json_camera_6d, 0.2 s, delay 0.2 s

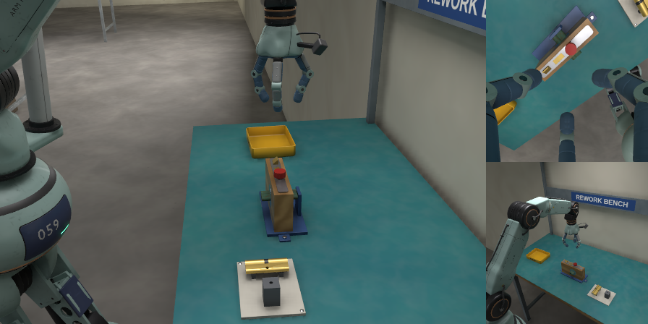R 76 -129 949, 4 90 43, -94 18 -29, 60, tips 0 -38 146, 33 19 146, -33 19 146. Base. Camera 577, -3 -90 -43
{"arm": {"position": [0.076, -0.129, 0.949], "rotation": [0.338, 0.398, -0.853, -0.940, 0.177, -0.290], "gripper": 0.060, "thumb": [0.000, -0.038, 0.146], "index": [0.033, 0.019, 0.146], "middle": [-0.033, 0.019, 0.146]}, "base": [0.000, 0.000, 0.000]}

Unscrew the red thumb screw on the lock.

{"arm": {"position": [0.076, -0.088, 0.969], "rotation": [0.338, 0.399, -0.852, -0.941, 0.174, -0.292], "gripper": 0.060, "thumb": [0.000, -0.038, 0.146], "index": [0.033, 0.019, 0.146], "middle": [-0.033, 0.019, 0.146]}, "base": [0.000, 0.000, 0.000]}
